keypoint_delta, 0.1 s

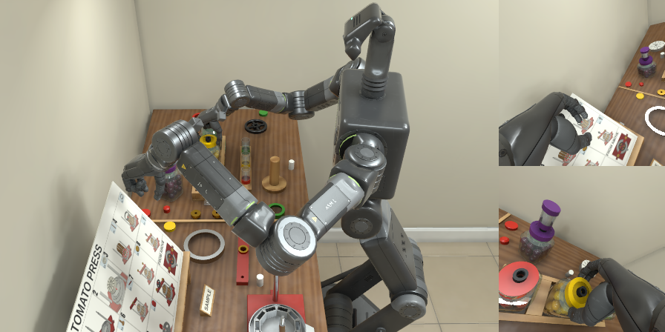R -141 1051 1441, 0 100 1, -96 0 29, 57, tips 15 11 125, 24 82 126, 6 82 126, -10 43 56, -22 42 51. L -231 803 893, 0 100 0, 88 0 -48, 26, tips 14 -26 124, 24 -67 125, 6 -67 125, -10 -40 66, -22 -39 60. Base. Camera 1191, 0 63 78, 100 0 0

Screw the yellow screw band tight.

R501500502506499538494500458t500498500i500503500m500502500r500500500l500500500 L501500501503499497495499501t500500500i500500500m500500500r500500500l500500500 B500500500
